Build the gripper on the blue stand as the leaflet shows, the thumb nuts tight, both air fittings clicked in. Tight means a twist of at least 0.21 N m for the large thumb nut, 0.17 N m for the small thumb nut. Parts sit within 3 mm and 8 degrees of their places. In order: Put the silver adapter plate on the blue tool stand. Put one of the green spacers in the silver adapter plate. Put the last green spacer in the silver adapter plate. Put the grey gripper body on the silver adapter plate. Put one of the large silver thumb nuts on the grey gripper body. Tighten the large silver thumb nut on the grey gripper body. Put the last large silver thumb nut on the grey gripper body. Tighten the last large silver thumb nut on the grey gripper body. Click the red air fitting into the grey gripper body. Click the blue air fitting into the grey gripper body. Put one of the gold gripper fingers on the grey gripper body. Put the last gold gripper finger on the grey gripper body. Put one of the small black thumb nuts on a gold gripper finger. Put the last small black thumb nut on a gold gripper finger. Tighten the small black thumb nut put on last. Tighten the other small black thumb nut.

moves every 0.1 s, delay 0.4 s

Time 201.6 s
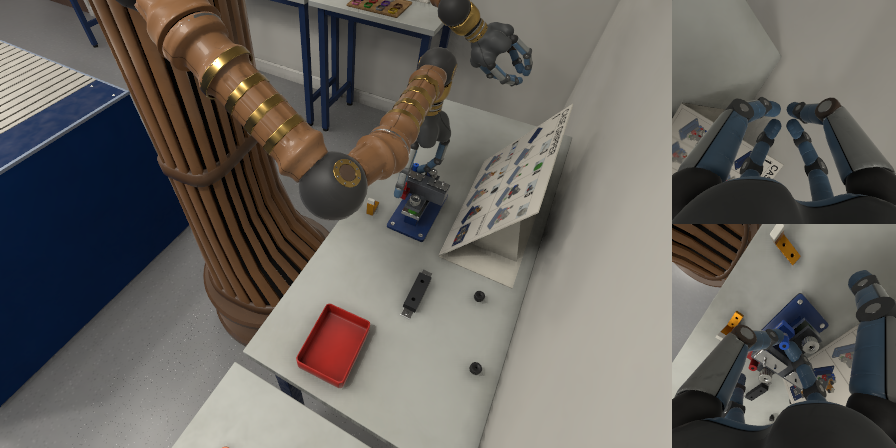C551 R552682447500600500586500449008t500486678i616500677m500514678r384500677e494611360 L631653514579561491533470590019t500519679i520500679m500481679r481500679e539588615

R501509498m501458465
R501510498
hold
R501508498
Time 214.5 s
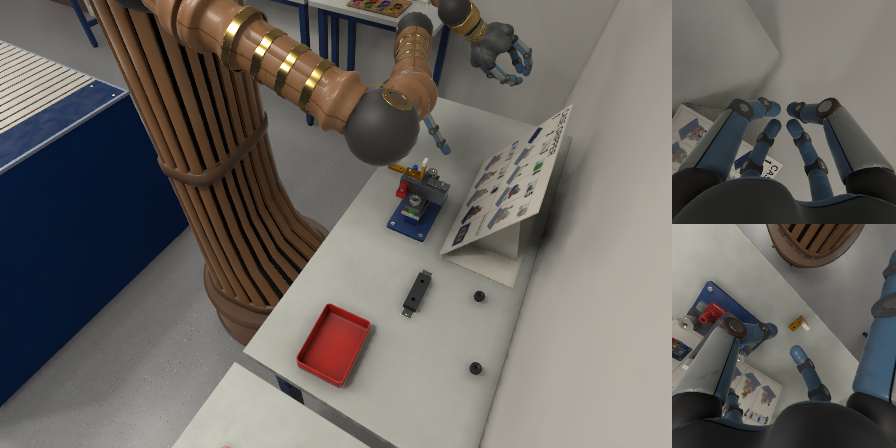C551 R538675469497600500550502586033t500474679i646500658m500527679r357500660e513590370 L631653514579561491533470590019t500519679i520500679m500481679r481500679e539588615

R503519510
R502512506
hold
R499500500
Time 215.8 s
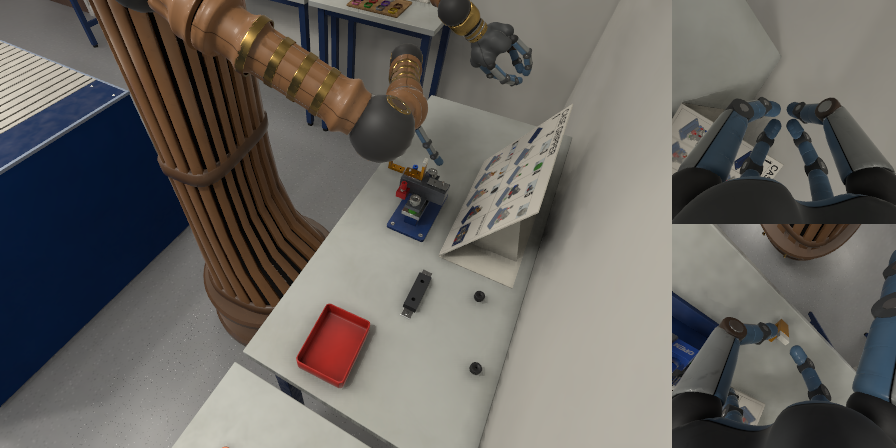C551 R541698480500600500550500586033t500474679i646500658m500527679r357500660e514603383 L631653514579561491533470590019t500519679i520500679m500481679r481500679e539588615

hold
hold
Rt500503500m500497500r498500498
Rt500508500m500491500
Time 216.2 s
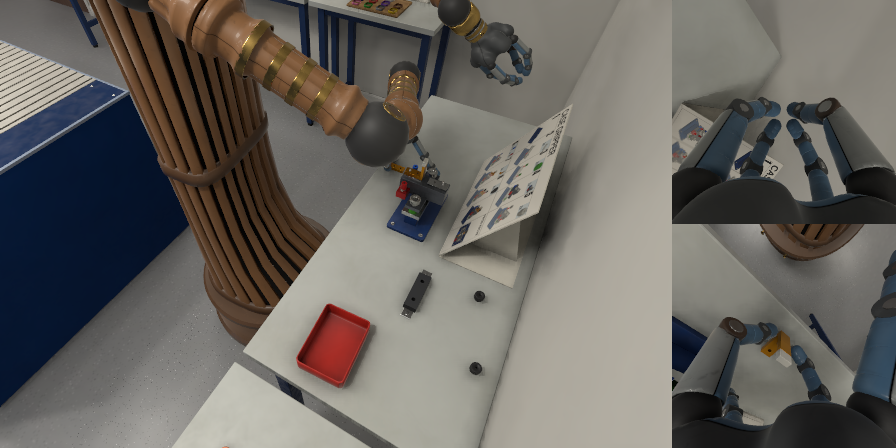C551 R541707480500600500550500586033t500474679i646500658m500527679r357500660e513606385 L631653514579561491533470590019t500519679i520500679m500481679r481500679e539588615

Rt500510500m500490500
Rt500505497i498500502m500491496r498500498
Rt500512494i495500504m500481490r501500501
Rt500518489i493500506m500473483r504500503
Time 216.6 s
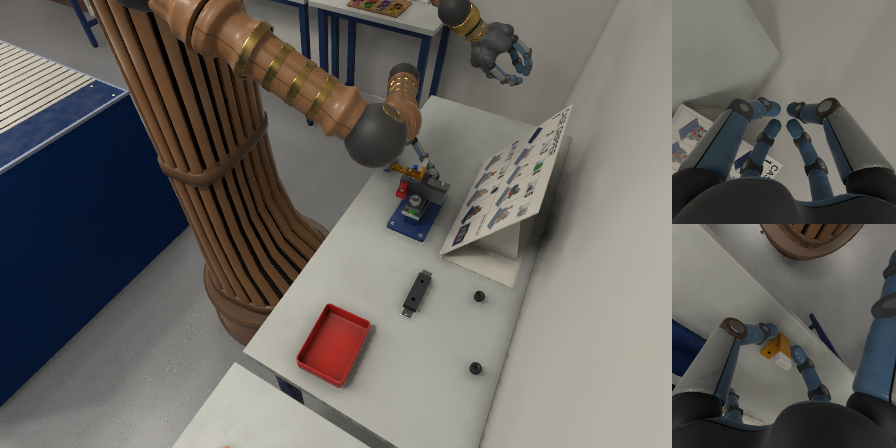C551 R541707480500600500551500586028t500477679i646500658m500524679r357500661e513606385 L631653514579561491533470590019t500519679i520500679m500481679r481500679e539588615

Rt500520489i492500506m500474484r507500505
Ri492500506r508500506
Rt500518489i492500506r508500506
Ri492500505m499474483r508500505
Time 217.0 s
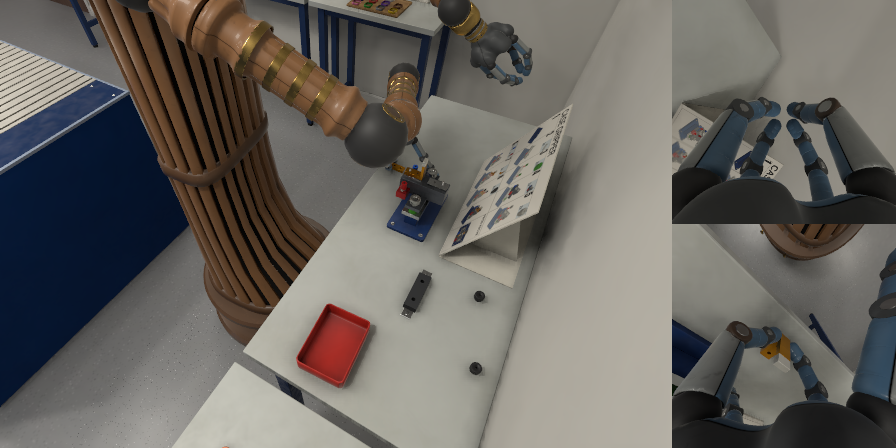C551 R541707480500600500551500586014t500483678i642500661m501516677r360500663e513606385 L631653514579561491533470590019t500519679i520500679m500481679r481500679e539588615

R499497499i492500505r507500505
R499488499i492500505r505500503
R499476498i492500505r505500503
R501465494i491500505r501500500
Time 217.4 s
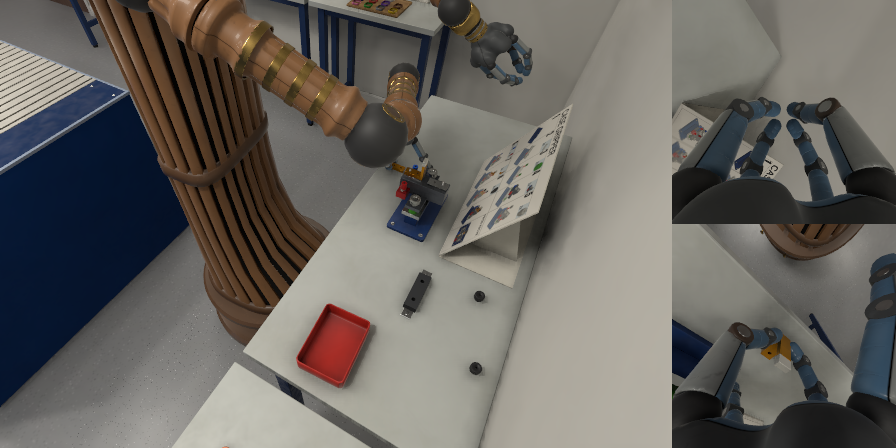C551 R541707480500600500551500586014t500483678i632500668m501517678r369500670e513606385 L631653514579561491533470590019t500519679i520500679m500481679r481500679e539588615

R503457488i494500503r501500501e505478486
R506453482i496500502r502500501e505473482
R507453479499501500500i497500501r502500501e503473480
R507454477499501499500i497500501r499500499e501473480
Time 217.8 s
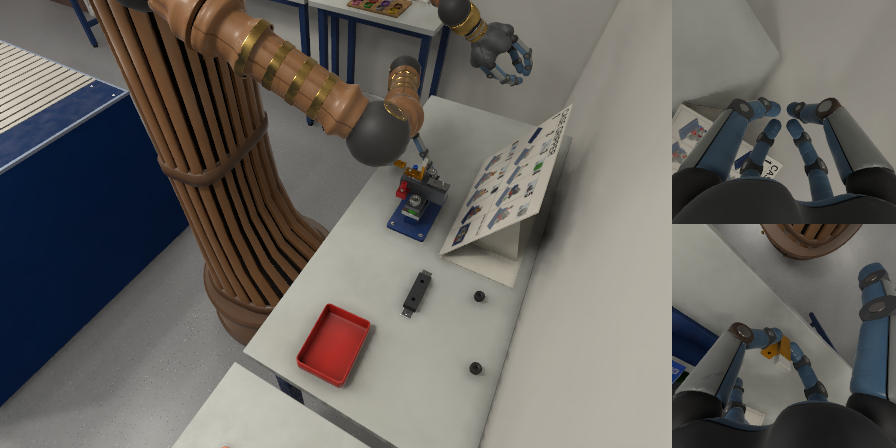C551 R541700480500600500551500586014t500483678i624500673m500517678r376500674e513604383 L631653514579561491533470590019t500519679i520500679m500481679r481500679e539588615

R507453477i497500501r500500499e500473481
R508454476r502500501e499473481
R508455475499500500500e497474480
R510458472r505500502e495474479
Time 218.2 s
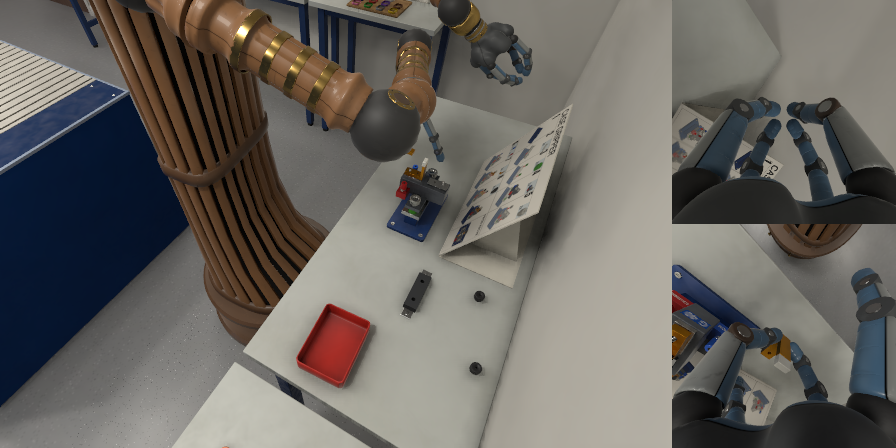C551 R544681472501600500551500586014t500483677i618500676m500517678r377500674e514593375 L631653514579561491533470590019t500519679i520500679m500481679r481500679e539588615

R511462467r503500501
R513470462499501500500
R515479458m499475484r503500501
R516494455
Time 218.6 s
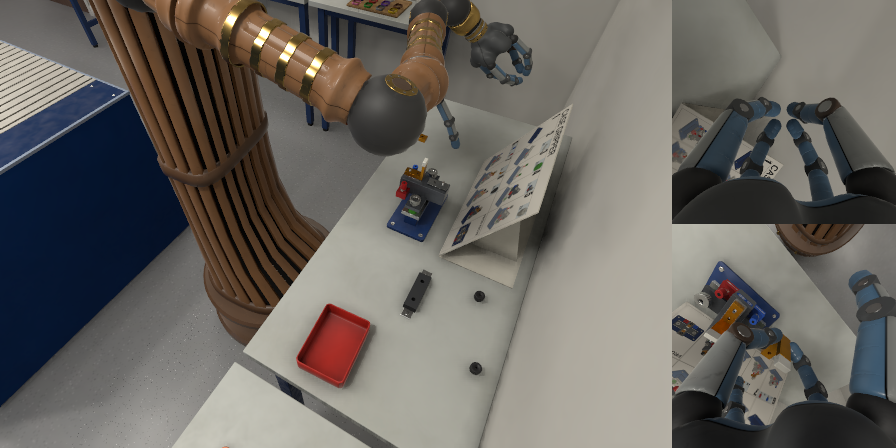C551 R549659459503600499551500586014t500483677i616500677m500517678r379500675e512579362 L631653514579561491533470590019t500519679i520500679m500481679r481500679e539588615

R516508456499500499500e483498479
R511525468e487507487
R505536482e492517496
R500537494500501499500e496520502
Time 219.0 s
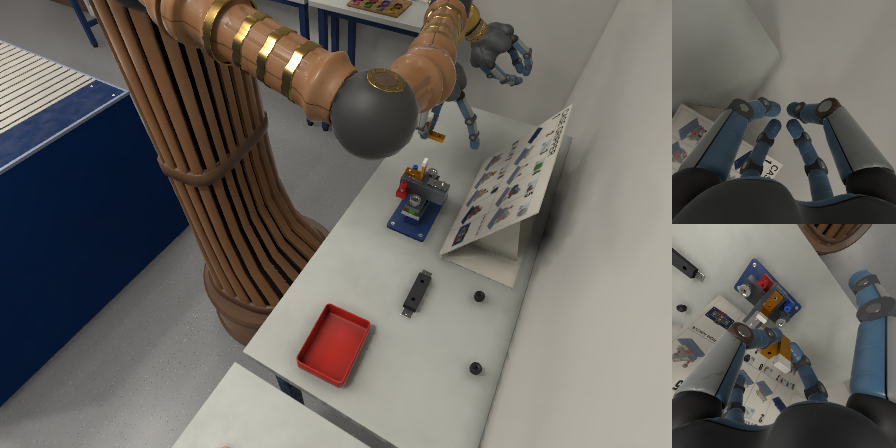C551 R555650444503600498552500585014t500483677i616500677m500517678r382500676e507573354 L631653514579561491533471590019t500519679i520500679m500481679r481500679e539588615

R499531499e498518504
R499522500e500512504
R498515500
R498507499
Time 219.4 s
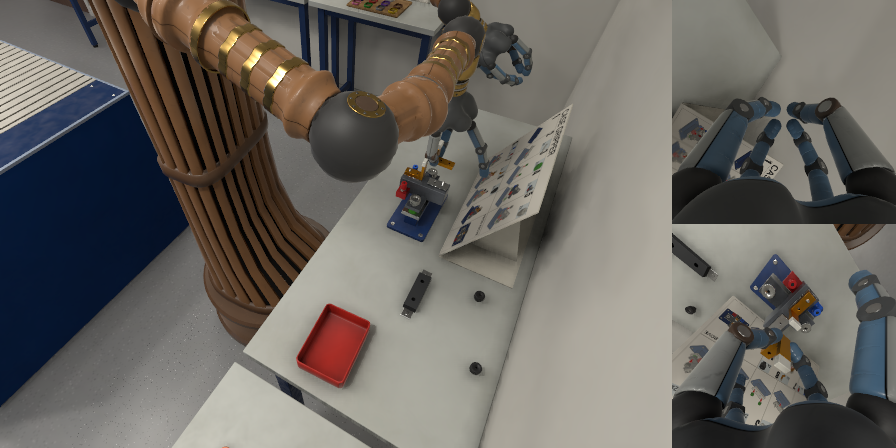C551 R559664432503600498552500585014t500483677i616500677m500517678r384500677e500578347 L631653514579561491533470590019t500519679i520500679m500481679r481500679e539588615

hold
hold
hold
R498500500499499500500
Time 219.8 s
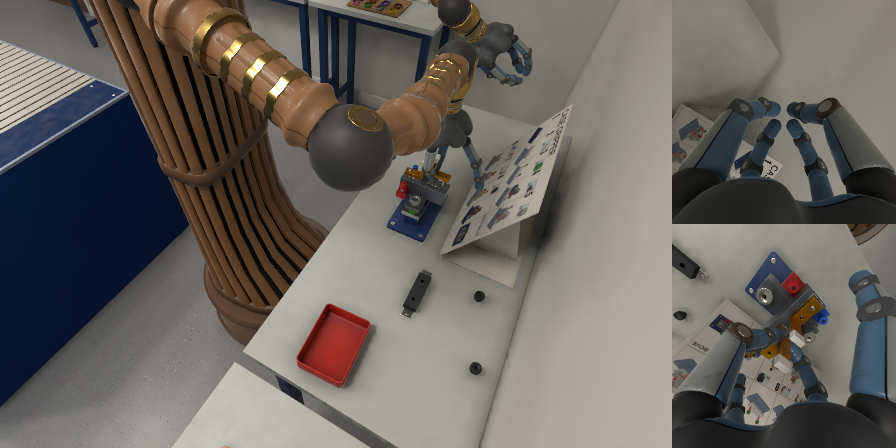C551 R559671432504600498553500585014t500483677i616500677m500517678r384500677e500582348 L631653514579561491533470590019t500519679i520500679m500481679r481500679e539588615

R497501500499498500500
R497502500
R498503500
R498504500
R498503500
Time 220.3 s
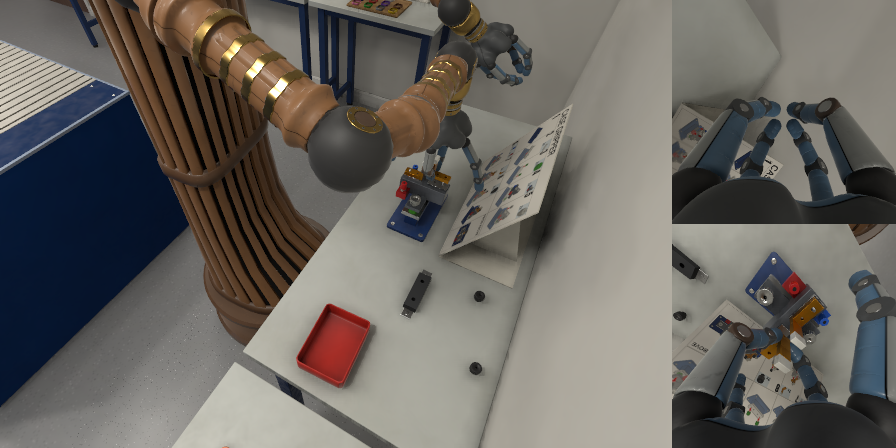C551 R559671432504600497552501586014t500483677i616500677m500517678r384500677e500582348 L631653514579561491533470590019t500519679i520500679m500481679r481500679e539588615

R499502499
hold
hold
hold
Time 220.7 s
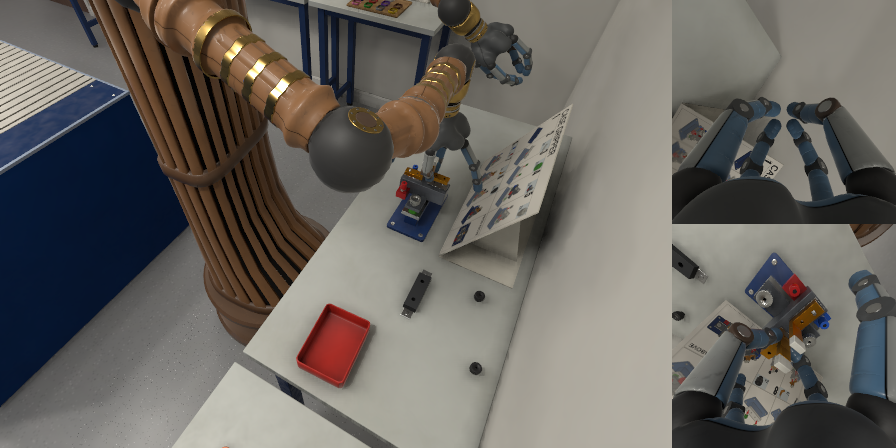C551 R559673432504600497551501586014t500483677i616500677m500517678r384500677e500583349 L631653514579561491533470590019t500519679i520500679m500481679r481500679e539588615

R498502500
R498506500
R499507500
R499505500
hold
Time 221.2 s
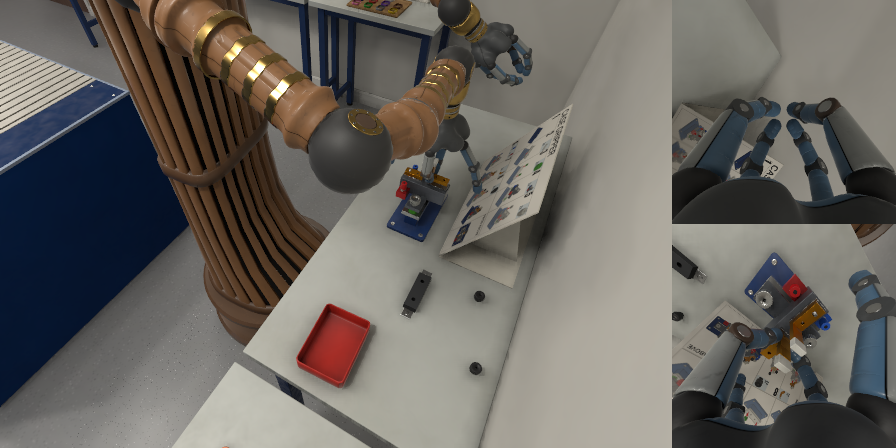C551 R559674432504600497551501586014t500483677i616500677m500517678r384500677e500584349 L631653514579561491533470590019t500519679i520500679m500481679r481500679e539588615

R498500499
hold
hold
Rt500514492m501481489
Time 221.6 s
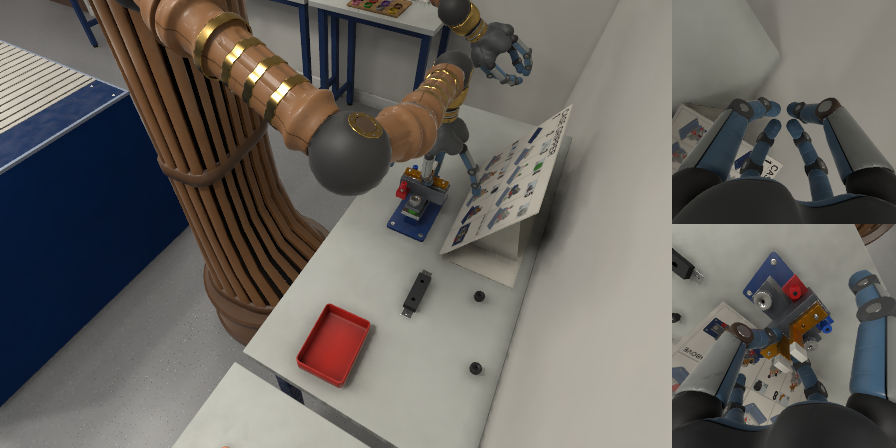C551 R559676432504600497551501586014t500483677i616500677m500517678r384500677e500585349 L631653514579561491533470590019t500519679i520500679m500481679r481500679e539588615

Rt500505498m500493497
Rt500499500m500501500
Rt500499500
Rt500498499m500501499
Rt500498499m500502499
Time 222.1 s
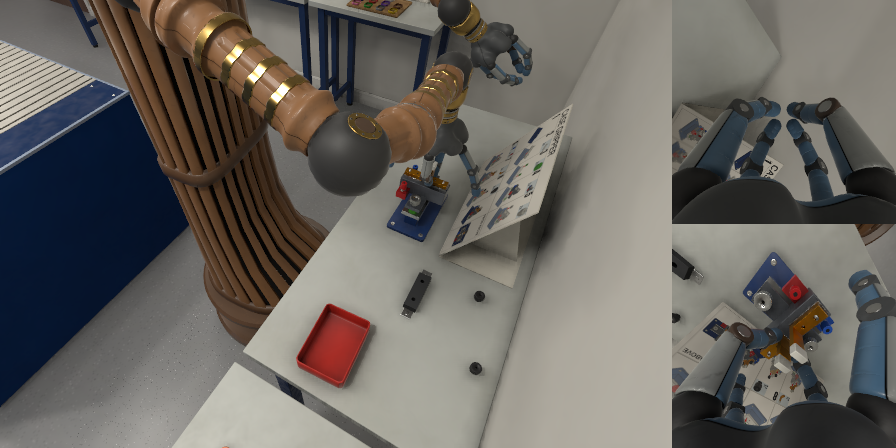C551 R559676432504600497551501586014t500483678i616500677m500517678r384500677e499585349 L631653514579561491533470590019t500519679i520500679m500481679r481500679e539588615

Rt500496500m500503500
Rt500497500m500503500
Ri510500495m500503501r490500495
Rt500498501i517500491m500503501r481500489
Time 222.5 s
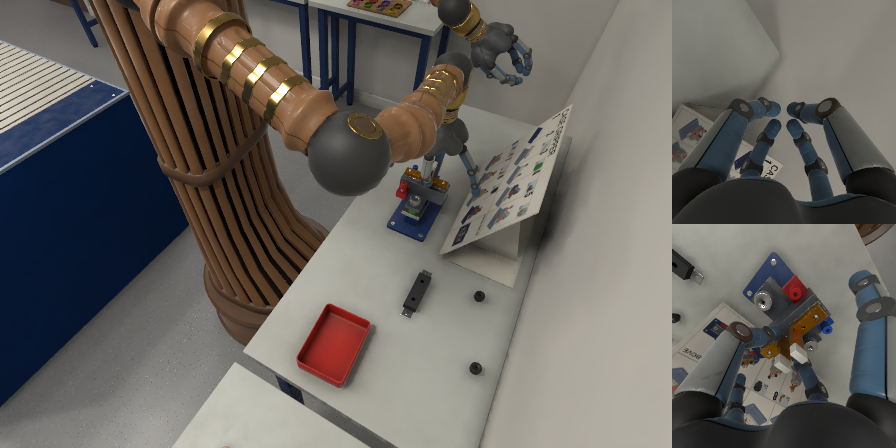C551 R559676432504600497551501586019t500481678i616500677m500519678r384500677e499585349 L631653514579561491533470590019t500519679i520500679m500481679r481500679e539588615

R499497500i517500490r480500488
R499488500i516500489r481500487
R498476500i514500489
R499464497500503500500t500499500i511500492r492500494e503480496
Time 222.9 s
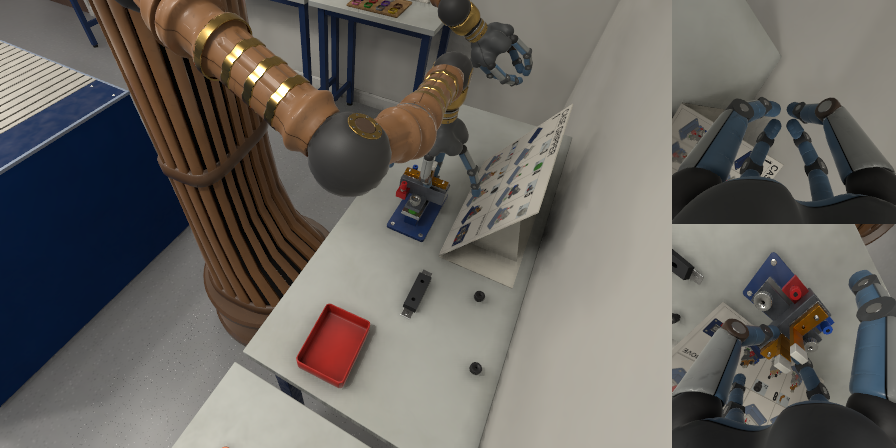C551 R559677432504600497551501586025t500478678i617500676m500522678r382500676e499585349 L631653514579561491533470590019t500519679i520500679m500481679r481500679e539588615

R499458494500507500500i507500495r496500496e502479495
R500467486501518501500i503500498m500501500e496488492
R501479478501529502500i501500499r499500499e491498490
R502486475502534502500e488503489
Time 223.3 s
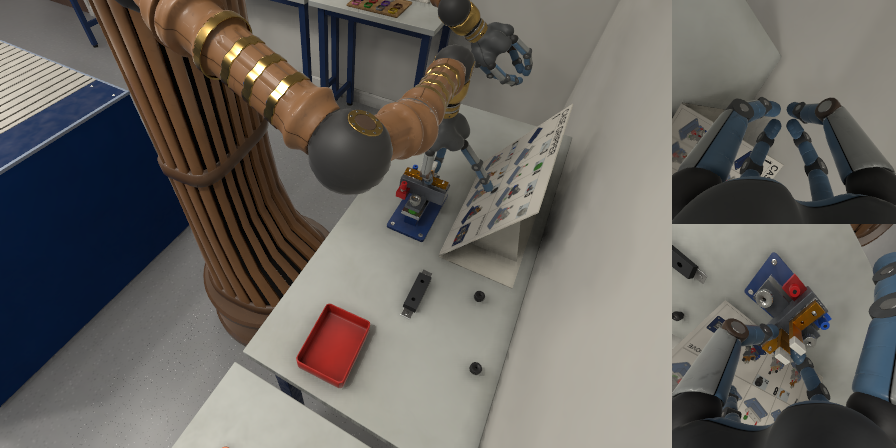C551 R559670432504600497552500586028t500476679i641500662m500524679r358500661e500580347 L631653514579561491533470590019t500519679i520500679m500481679r481500679e539588615

R502489476502534501500e487503488
R501490476502531501500e487503489
R501490477501526501500e488503490
R500494486500515500500e494501495
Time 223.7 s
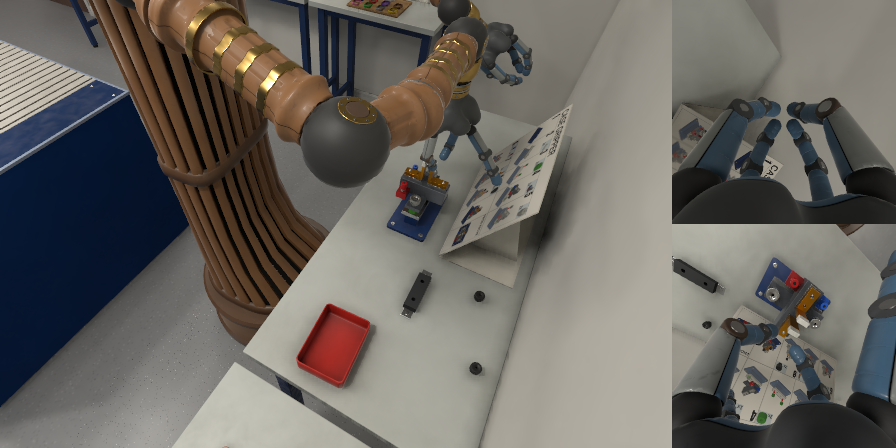C551 R559658427502600497572500570030t500475679i646500658m500524679r355500658e497577344 L631653514579561491533471590019t500519679i520500679m500481679r481500679e539588615

R499498495500505500500
hold
hold
hold
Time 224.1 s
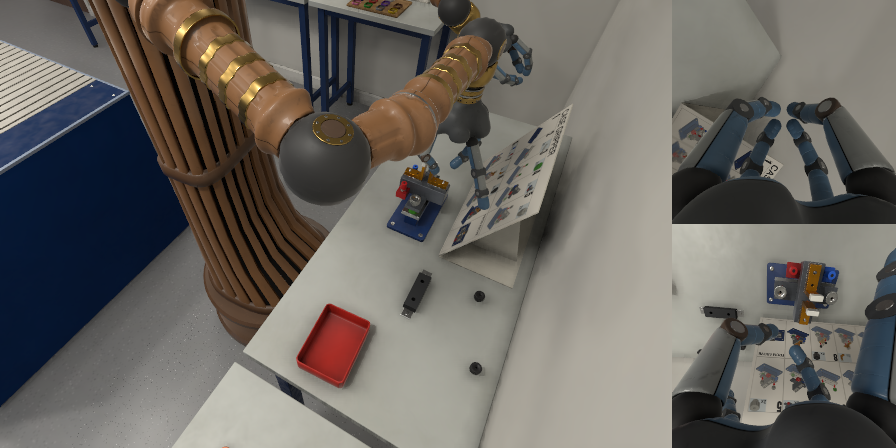C551 R560653416500600500596500527030t500475679i644500659m500525679r354500658e490578338 L631653514579561491533470590019t500519679i520500679m500481679r481500679e539588615

Rt500488505i498500502m500512504r505500504
Rt500461509i486500510m500540508r516500512
Rt500441506i474500516m500567505r528500518
Rt500434497i471500516m500571497r530500517
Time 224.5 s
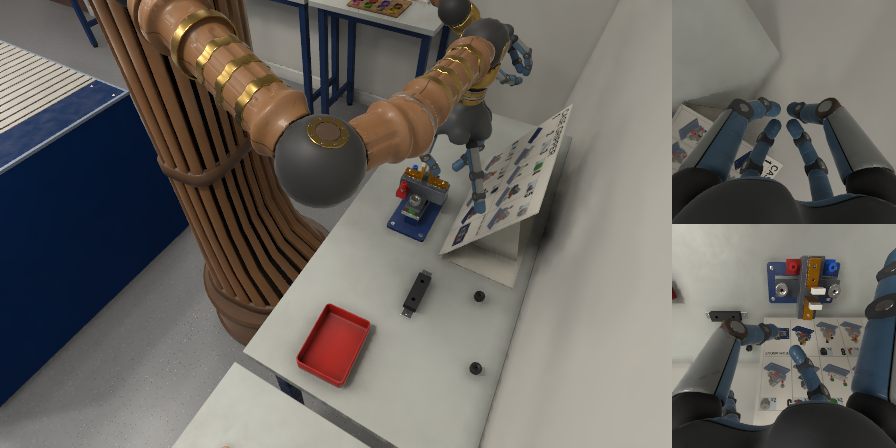C551 R561653416500600500597500525030t500475679i644500659m500525679r354500658e490578338 L631653514579561491533471590019t500519679i520500679m500481679r481500679e539588615

Rt500452492i479500509m500550492
Rt500472492
Rr504500501
hold
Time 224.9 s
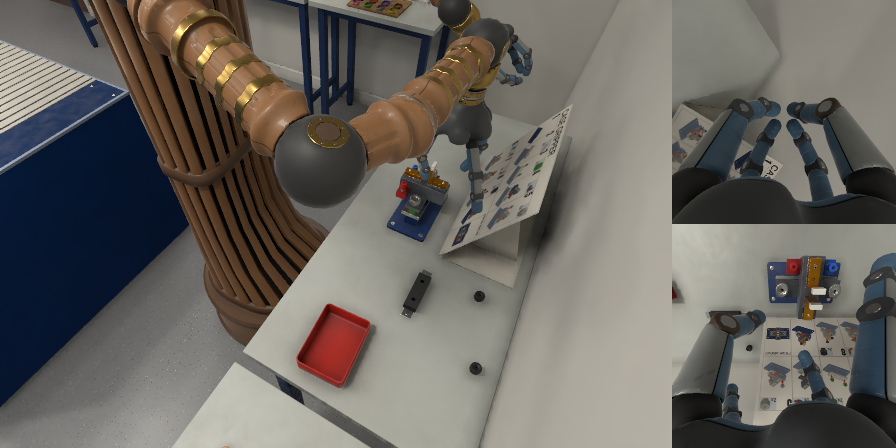C551 R560653416500600500597500526126t500428687i625500673m500573687r374500672e490578338 L631653514579561491533470590019t500519679i520500679m500481679r481500679e539588615

Rt500505500i498500500m500499499r503500500
R497499492t500516500i492500500m500493500r508500500
R495499484500500499500t500513500i489500500m500489500r512500500
R494499474t500509500i489500500m500488500r512500500
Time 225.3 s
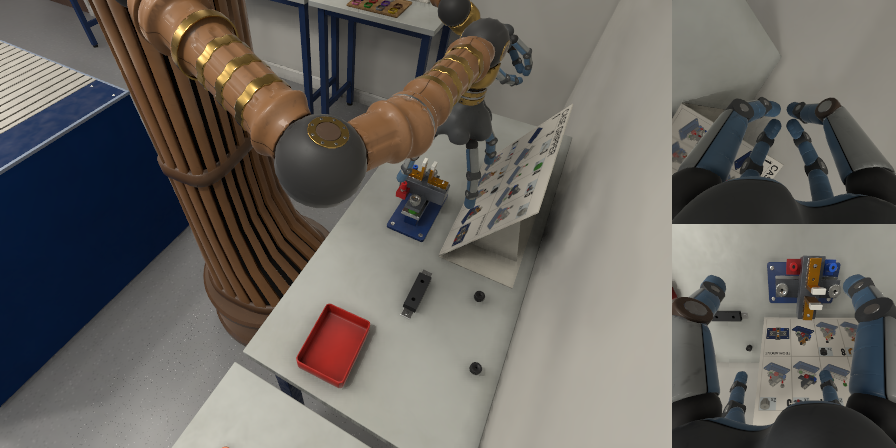C551 R560653416500600500597500526195t500389679i610500679m500609679r390500679e491578338 L631653514579561491533470590019t500519679i520500679m500481679r481500679e539588615

R492500468499500499500t500505500i489500500m500489500r511500500
R491500463499500499500t500505500i489500500m500489500r511500500e477495482
R491500460499500498500t500504500i489500500m500489500r511500500e475494482
R493502459t500505500i489500500m500489500r511500500e474497483
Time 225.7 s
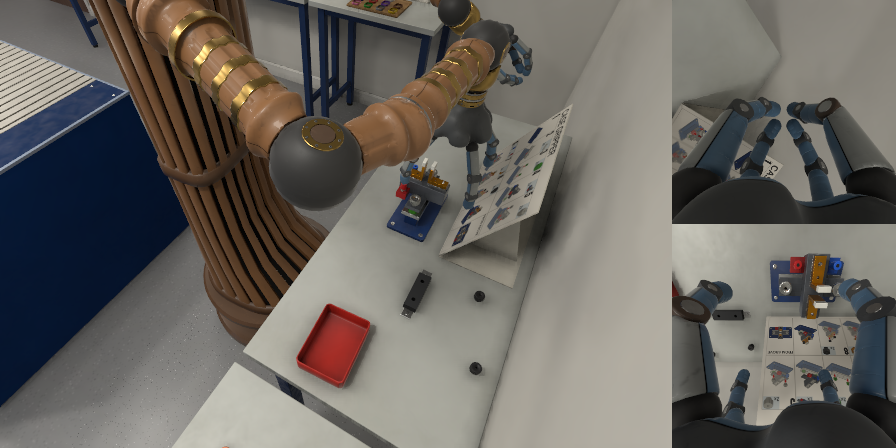C551 R560653411500600500597500526177t500403679i600500679m500600679r400500679e486578335 L631653514579561491533471590019t500519679i520500679m500481679r481500679e539588615

R493504459499500499500t500507500i489500500m500489500r511500500e475499485
R495506459499500498500t500508500i489500500m500489500r512500500e476500487
R498509460499501498500t500508500i489500500m500489500r512500500e478501489
R500512461499501498500t500508500i489500500m500489500r512500500
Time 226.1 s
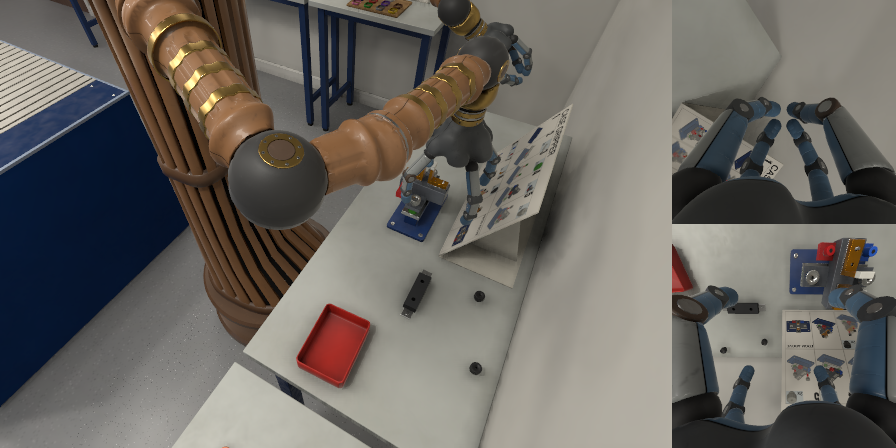C551 R556653395503600499597498526158t500409679i587500679m500587679r414500679e474577327 L631653514579561491533470590019t500519679i520500679m500481679r481500679e539587615

R501514461498500498500t500509500i489500500m500488500r512500500
R503517463498500498500t500509500i488500500m500488500r512500500
R504519464498500498500t500509500i488500500m500488500r512500500
R506521466499500497500t500511500i488500500m500488500r512500500e492507499
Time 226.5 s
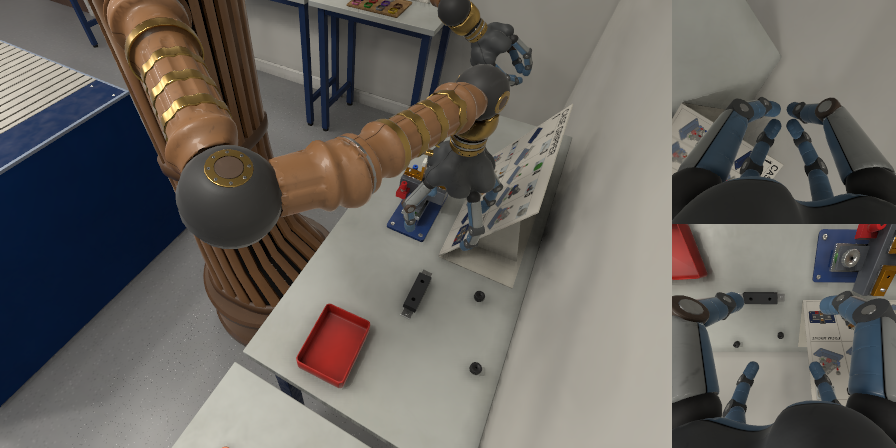C551 R555657377505600498597496525135t500419679i574500679m500573679r428500679e464577321 L631653514579561491533470590019t500519679i520500679m500481679r481500679e539588615

R508522467499500497500t500512500i487500500m500487500r512500500
R509523468498500497500t500512500i487500500m500487500r513500500
R509524469t500512500i487500500m500487500r513500500
R509523469498500498500t500512500i487500500m500487500r513500500
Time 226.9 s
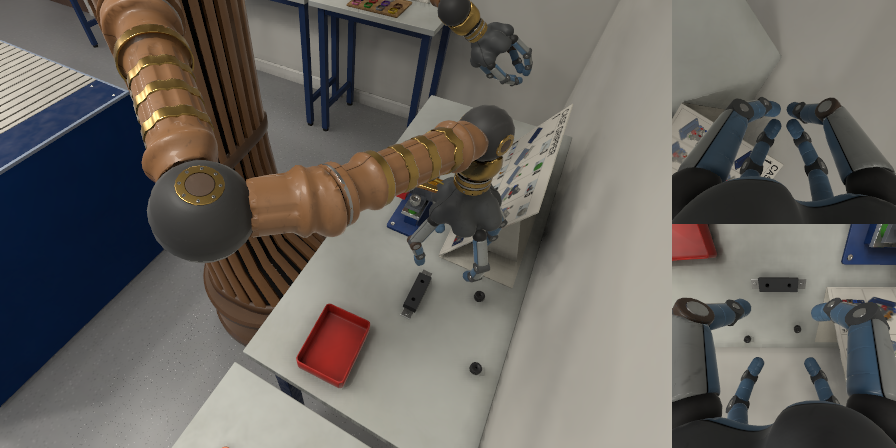C551 R557663363507600496596494526113t500429679i562500679m500561679r440500679e459580320 L631653514579561491533470590019t500519679i520500679m500481679r481500679e539588615

R509523469499500497500t500513500i487500500m500487500r513500500
R509523469499500497500t500513500i486500500m500487500r513500500e503510504
R509523468498501497500t500513499i487500499m500487499r512500499e505508504
R509522470t500513500i493500499m500493499r506500499
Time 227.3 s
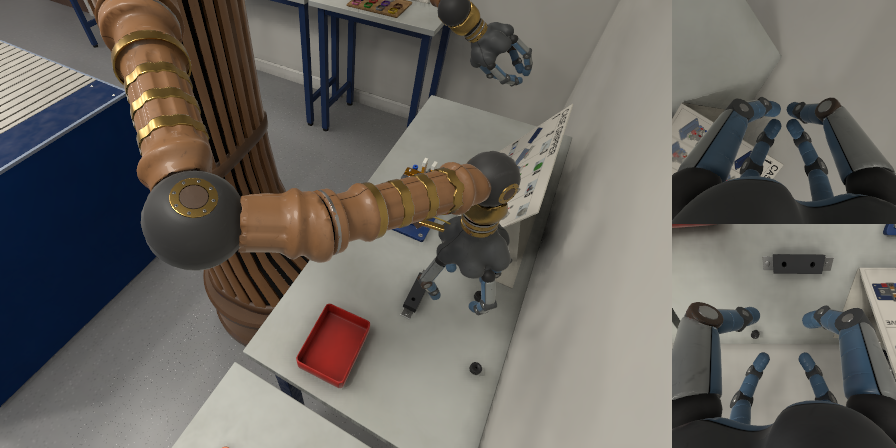C551 R562675347510599494596492526079t500445679i545500679m500544679r457500679e457585321 L631653514579561491533470590019t500519679i520500679m500481679r481500679e539587615

R508521473499500498500t500512500i495500499m500495499r504500499
R507517477t500505500
R506514481499500498500t500503498i490500497m500490497r509500497
R504511486t500502500i499500500m500499500r501500500
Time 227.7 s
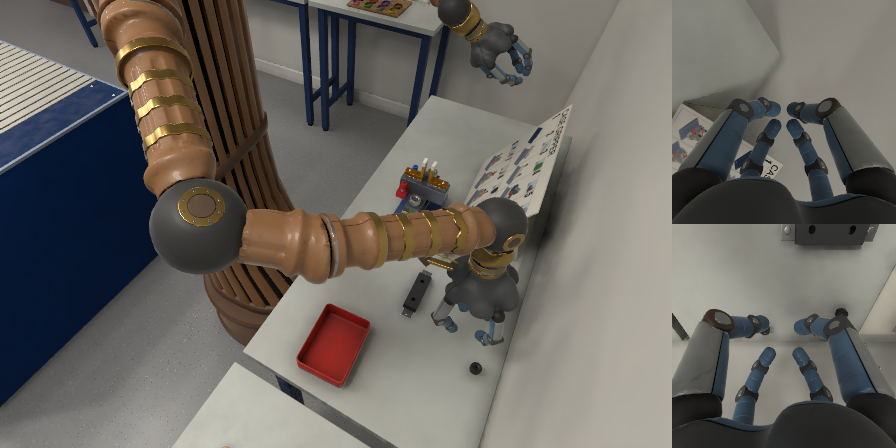C551 R566686333513599492596490526048t500462679i529500679m500529679r471500679e457589322 L631653514579561491533470590019t500519679i520500679m500481679r481500679e539588615

R502508489t500503499i497500498m500497498r503500498
R501504493499500499500t500510496i489500494m500489494r511500494
Rt500502500i503500501m500503501r498500501
Rt500502499i497500499m500497499r503500499
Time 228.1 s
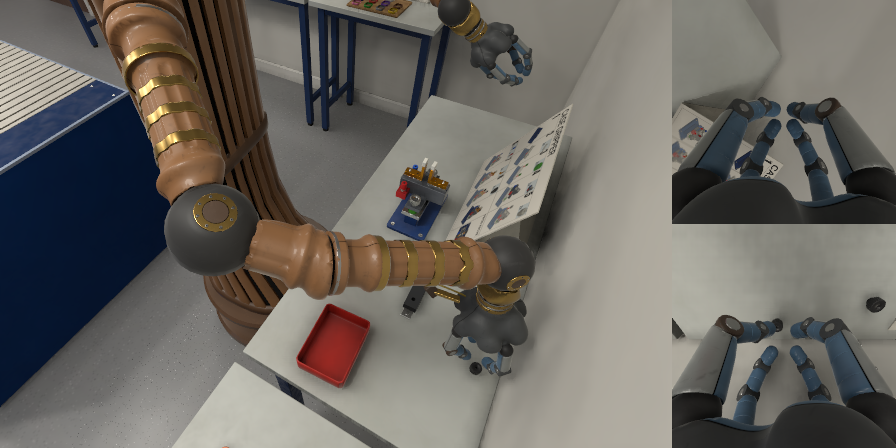C551 R569694323514599492596488526033t500470678i523500678m500523678r477500677e459593324 L631653514579561491533470590019t500519679i520500679m500481679r481500679e539588615

Rt500495503i508500504m500509504r492500504
Rt500501500i499500500m500499500r501500500
Rt500508497i489500495m500489495r510500495
R499503500t500500501i504500502m500503502r497500502
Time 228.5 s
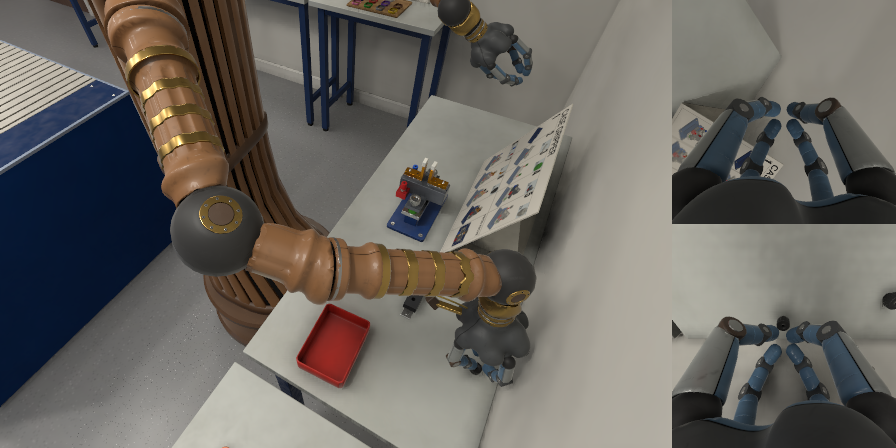C551 R570695321515599491596488526021t500477676i517500675m500517674r482500674e460593325 L631653514579561491533470590019t500519679i520500679m500481679r481500679e539588615

R498511499
R498518499e507509507
R498521500e507509507
R498518500i501500500
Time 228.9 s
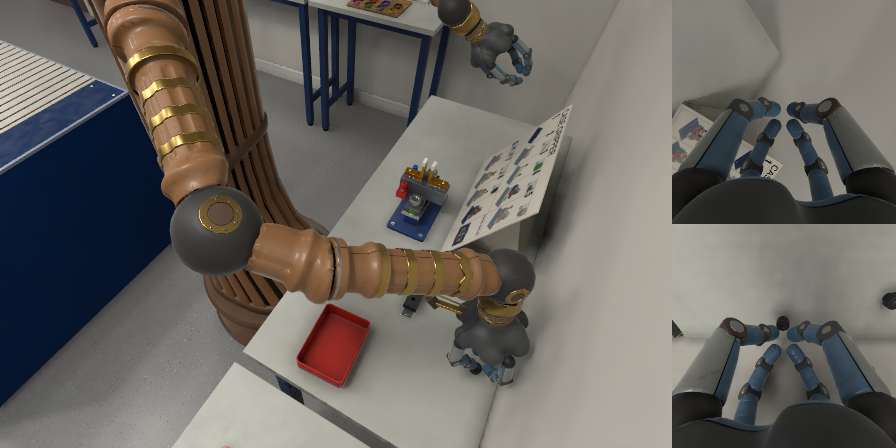C551 R570696321515598491596488526017t500479676i516500675m500516675r483500674e460594325 L631653514579561491533470590019t500519679i520500679m500481679r481500679e539588615

R498513500r499500500
R499507499
R499503500
hold
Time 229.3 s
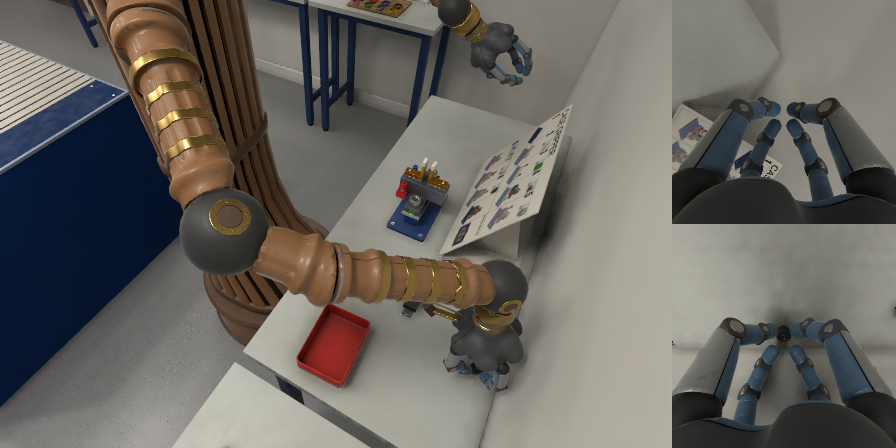C551 R570704321515599491596488526031t500474679i526500679m500525679r475500679e461597327 L631653514579561491533470590019t500519679i520500679m500481679r481500679e539588615

hold
Rt500505500i495500500m500495500r505500500
hold
Rt500505500i495500500m500494500r505500500
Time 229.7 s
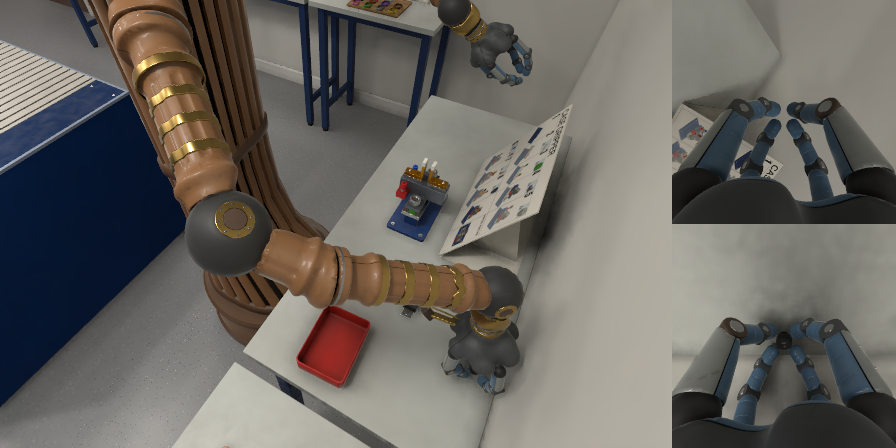C551 R570707320515598491596488526032t500474679i526500679m500525679r474500679e461599328 L631653514579561491533470590019t500519679i520500679m500481679r481500679e539588615

Rt500505500i495500500m500494500r505500500
Rt500501500i495500500m500499500r505500500
Rt500503498i495500497m500494497r505500497
Rt500507496i490500494m500489493r510500494
Rt500511494i485500491m500484491r514500491
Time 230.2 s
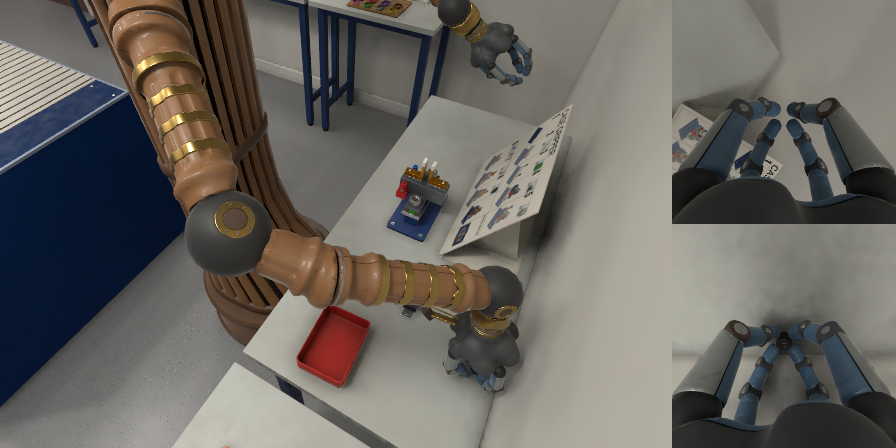C551 R570707320515598491596488526022t500479679i521500679m500521680r479500679e461599328 L631653514579561491533470590019t500519679i520500679m500481679r481500679e539588615

hold
Rt500508495i488500493m500489494r511501494
Rt500506497i490499495m500491496r508501496
Rm500491495
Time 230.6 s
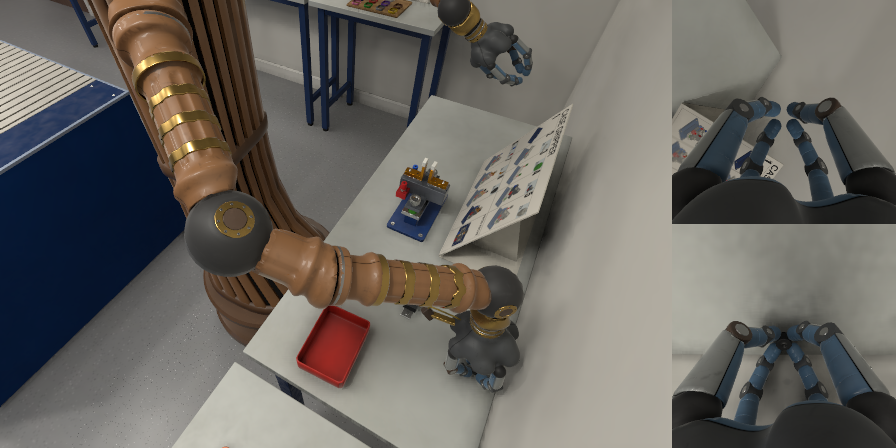C551 R570707320515598491596488526019t500480679i520500679m500519678r481499678e461599328 L631653514579561491533470590019t500519679i520500679m500481679r481500679e539588615

R498494500
R498482500
R497470506
R495462520t500508496i490500494r509501495e497482491
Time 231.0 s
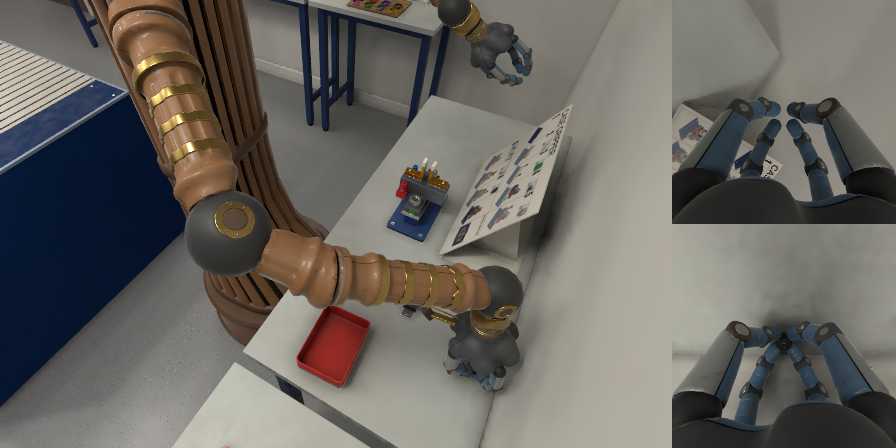C551 R570707320515598491596488526019t500480679i520500679m500519679r481499678e461599328 L631653514579561491533470590019t500519679i520500679m500481679r481500679e539588615

R493459534i489500494m500490495r510501495e498480491
R491459542t500509495i487500493m500488494r511501494e498481492
R490460546t500510494i486499492m500487493r513501493e500484494
R489460548t500510495e503485496
